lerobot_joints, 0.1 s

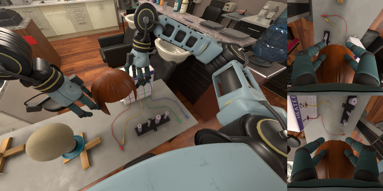R joints 88 44 -67 107 -75 101 50, 423 -115 408, -7 23 -97, -96 -28 0, 50, tips 18 -33 131, 19 33 131, -19 33 131, -19 -33 131. L joints 89 45 -66 124 -78 96 98, 368 84 408, 6 -23 -97, 96 28 -1, 50, tips 19 33 131, 19 -33 131, -19 -33 131, -19 33 131. Torso joints 819. Base. Camera 122 -27 710, 55 -23 -80, -38 -92 0
{"right_j1.pos": 88.1, "right_j2.pos": 44.0, "right_j3.pos": -66.9, "right_j4.pos": 107.3, "right_j5.pos": -75.3, "right_j6.pos": 100.8, "right_j7.pos": 50.2, "right_grip.pos": 44, "right_thumb_x.pos": 18.5, "right_thumb_y.pos": -32.9, "right_thumb_z.pos": 131.0, "right_index_x.pos": 18.6, "right_index_y.pos": 32.9, "right_index_z.pos": 131.2, "right_middle_x.pos": -18.6, "right_middle_y.pos": 33.0, "right_middle_z.pos": 131.3, "right_ring_x.pos": -18.6, "right_ring_y.pos": -33.3, "right_ring_z.pos": 131.2, "left_j1.pos": 89.5, "left_j2.pos": 44.9, "left_j3.pos": -66.4, "left_j4.pos": 124.4, "left_j5.pos": -78.4, "left_j6.pos": 95.6, "left_j7.pos": 97.9, "left_grip.pos": 44, "left_thumb_x.pos": 18.7, "left_thumb_y.pos": 33.1, "left_thumb_z.pos": 131.2, "left_index_x.pos": 18.6, "left_index_y.pos": -32.6, "left_index_z.pos": 131.2, "left_middle_x.pos": -18.6, "left_middle_y.pos": -33.2, "left_middle_z.pos": 131.4, "left_ring_x.pos": -18.6, "left_ring_y.pos": 33.2, "left_ring_z.pos": 131.3, "t1.pos": 818.5, "forward.pos": 0.0, "left.pos": 0.0, "turn_left.pos": 0.0}

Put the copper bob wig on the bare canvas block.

{"right_j1.pos": 88.1, "right_j2.pos": 43.7, "right_j3.pos": -66.9, "right_j4.pos": 107.5, "right_j5.pos": -75.3, "right_j6.pos": 100.3, "right_j7.pos": 51.1, "right_grip.pos": 45, "right_thumb_x.pos": 18.5, "right_thumb_y.pos": -33.2, "right_thumb_z.pos": 130.8, "right_index_x.pos": 18.6, "right_index_y.pos": 33.2, "right_index_z.pos": 130.9, "right_middle_x.pos": -18.6, "right_middle_y.pos": 21.4, "right_middle_z.pos": 130.2, "right_ring_x.pos": -18.6, "right_ring_y.pos": -26.4, "right_ring_z.pos": 130.2, "left_j1.pos": 89.5, "left_j2.pos": 44.4, "left_j3.pos": -66.4, "left_j4.pos": 124.4, "left_j5.pos": -78.6, "left_j6.pos": 95.3, "left_j7.pos": 97.9, "left_grip.pos": 44, "left_thumb_x.pos": 18.7, "left_thumb_y.pos": 33.1, "left_thumb_z.pos": 131.4, "left_index_x.pos": 18.6, "left_index_y.pos": -33.4, "left_index_z.pos": 131.3, "left_middle_x.pos": -18.6, "left_middle_y.pos": -28.4, "left_middle_z.pos": 131.1, "left_ring_x.pos": -18.6, "left_ring_y.pos": 23.5, "left_ring_z.pos": 129.7, "t1.pos": 818.6, "forward.pos": -1.8, "left.pos": 6.0, "turn_left.pos": 0.2}
